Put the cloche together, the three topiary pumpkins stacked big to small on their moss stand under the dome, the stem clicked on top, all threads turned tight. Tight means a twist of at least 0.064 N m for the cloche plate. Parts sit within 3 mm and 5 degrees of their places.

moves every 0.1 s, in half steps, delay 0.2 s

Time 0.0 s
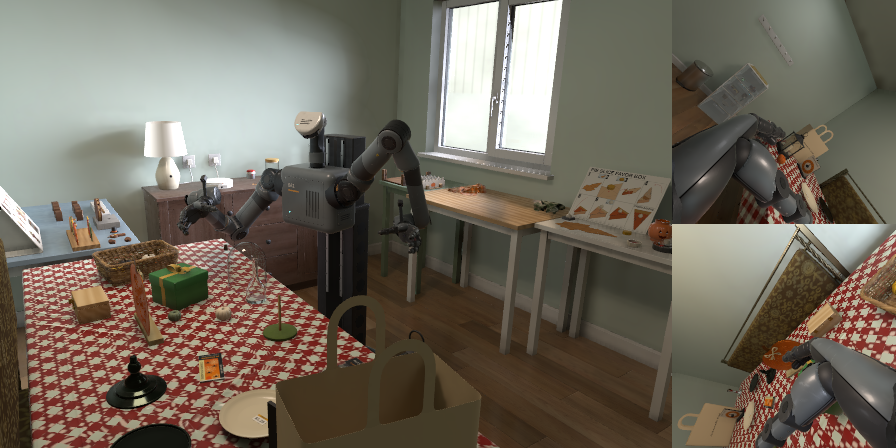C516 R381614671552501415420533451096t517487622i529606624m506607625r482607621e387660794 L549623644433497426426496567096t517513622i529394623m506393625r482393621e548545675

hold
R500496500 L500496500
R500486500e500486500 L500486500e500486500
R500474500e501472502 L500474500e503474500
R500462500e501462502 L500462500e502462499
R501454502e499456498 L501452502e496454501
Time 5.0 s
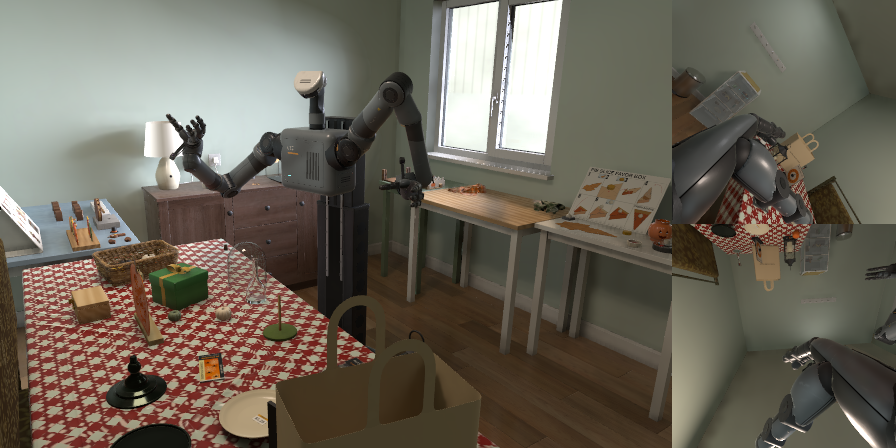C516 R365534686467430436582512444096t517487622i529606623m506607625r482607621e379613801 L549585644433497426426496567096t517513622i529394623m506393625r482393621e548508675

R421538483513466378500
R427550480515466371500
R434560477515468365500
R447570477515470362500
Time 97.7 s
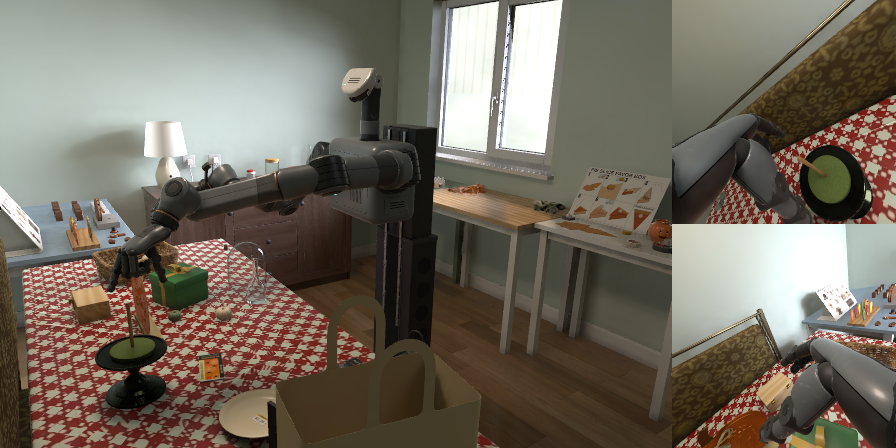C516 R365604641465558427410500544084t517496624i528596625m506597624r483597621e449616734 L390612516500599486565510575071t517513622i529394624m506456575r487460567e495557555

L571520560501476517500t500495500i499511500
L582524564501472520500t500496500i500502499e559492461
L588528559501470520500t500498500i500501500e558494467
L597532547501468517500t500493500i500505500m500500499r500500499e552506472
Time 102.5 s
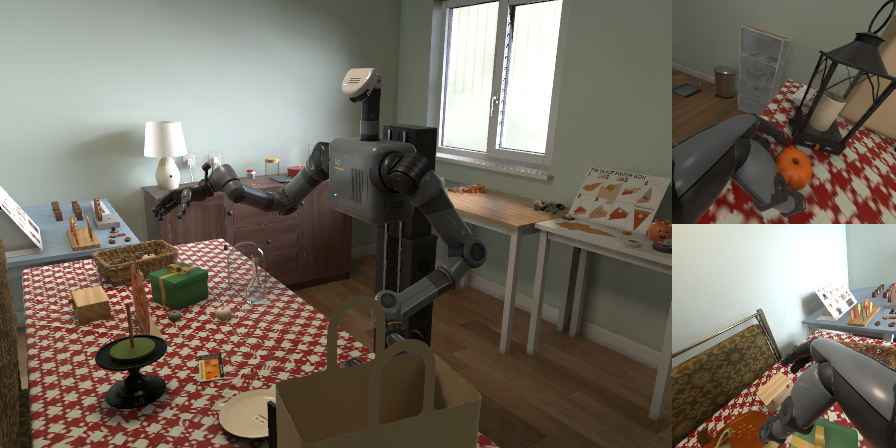C516 R366604641465558427410500544084t517496624i528596625m506597624r483597621e449616734 L535674507459564436412490547048t517497624i527410625m506456575r487460567e598624607

hold
hold
Lt500496500i499505500
hold
Lt500496500
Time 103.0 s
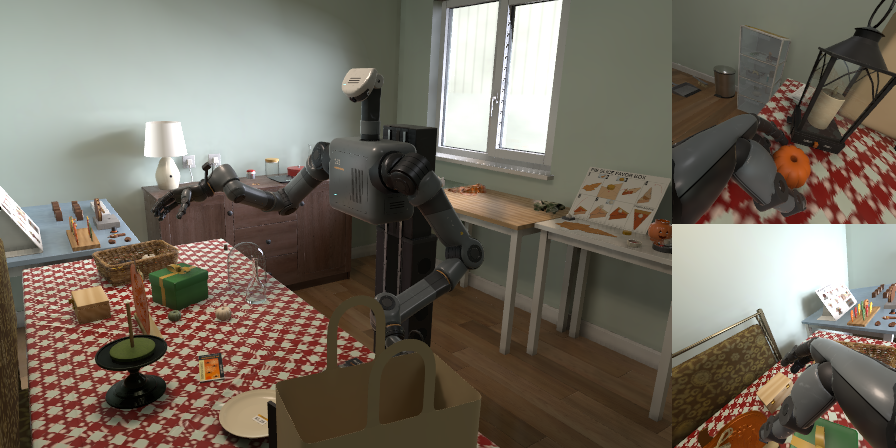C516 R366604641465558427410500544084t517496624i528596625m506597624r483597621e449615734 L535675506459564435412490547048t517497624i527411625m506456575r487460567e596625608

Lt500496500i499505500
hold
Lt500497500i499505500
Lt500497500i499505500
Lt500501500i500501500
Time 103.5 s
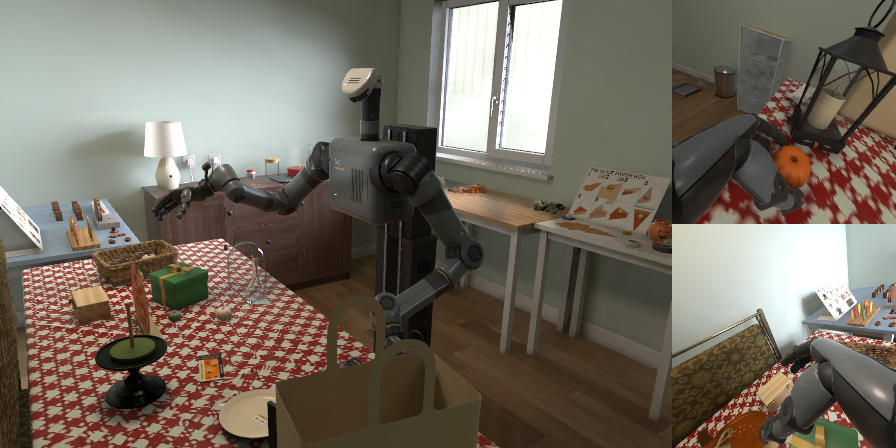C516 R366604641465558427410500544084t517496624i528596625m506597624r483597621e449615734 L535675506459564435412490547039t517492624i527418625m506456575r487460567e596625608

Lt501497500i500504499m500500499r500500499
Lt501491500i500508499m500500497r500500497
Lt501486499i499512498
Li499511499m500500497r500500497
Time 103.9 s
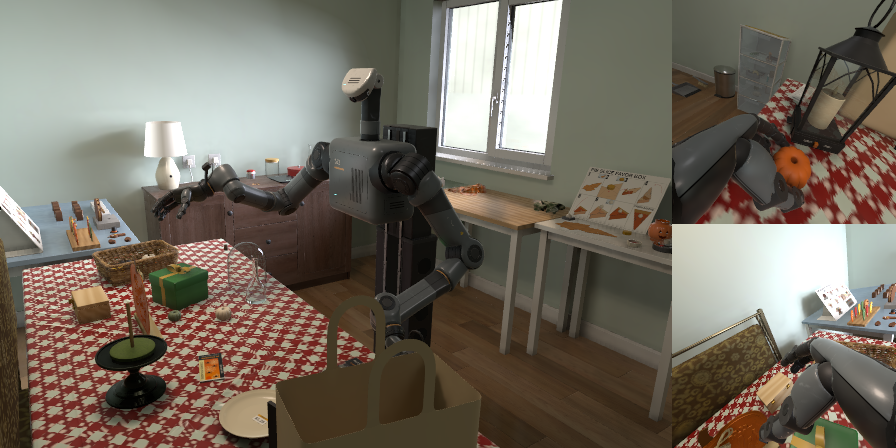C516 R366604641465558427410500544084t517496624i528596625m506597624r483597621e449615734 L535675506459564435412490547038t517492624i527420625m506456575r487460567e596625608

Lt501486499i499513498m500500497r500500497
Li499514498m500500497r500500497
Lm500500497r500500497
Lm500500497r500500497
hold
L500490500m500500497r500499497e496502508
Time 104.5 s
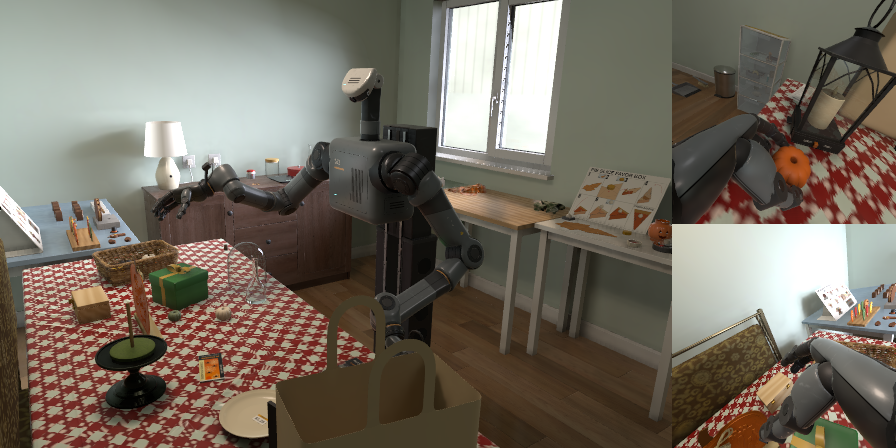C516 R366604641465558427410500544084t517496624i528596625m506597624r483597621e449615734 L535675506459564435412490547035t516490624i526421625m506456569r487460561e596625608

L500470500e491506520
L494452499500504500500e486510530
L485442497500510500500m500500497r500499499e483512527
L471434493500516500500e497502505
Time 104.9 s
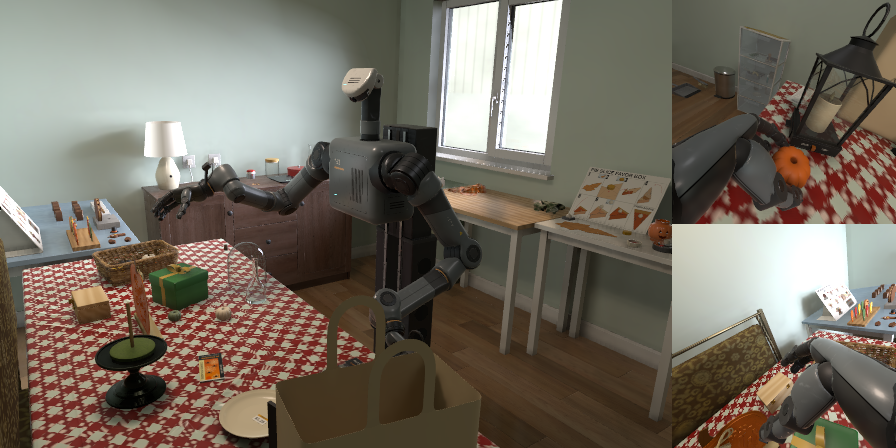C516 R366604641465558427410500544084t517496624i528596625m506597624r483597621e449615734 L535670506458564436412490547035t516490624i526421625m506456566r487459558e595625610

L453426490498526501500e511492478
L444424489498532501500e518488462
L441424489500534500500e517486452
L439422489500534500500e514484444
